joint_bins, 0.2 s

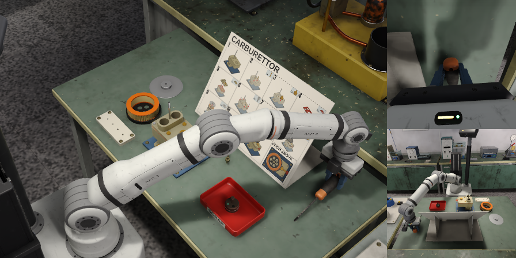R joints 24 55 51 -1 76 -30, 708 -291 36, -3 0 -100, 11 -99 0, 32. Torso joints 352. Base. Camera -184 -829 1292, 40 55 -73, 81 -58 0

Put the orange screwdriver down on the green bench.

128 131 128 128 125 128 0 128 128 128 128
